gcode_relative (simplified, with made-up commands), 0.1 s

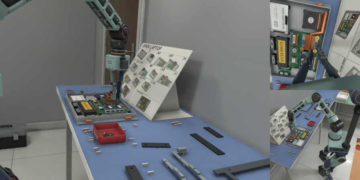R 554 -138 45, 0 0 -100, 99 11 0, 20. Base. Camera -89 -987 329, 65 73 -23, 76 -65 7

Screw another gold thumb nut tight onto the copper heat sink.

G91 G1 X-0.4 Y0.0 Z-0.4 A0.0 B0.1 C11.9 S19.9
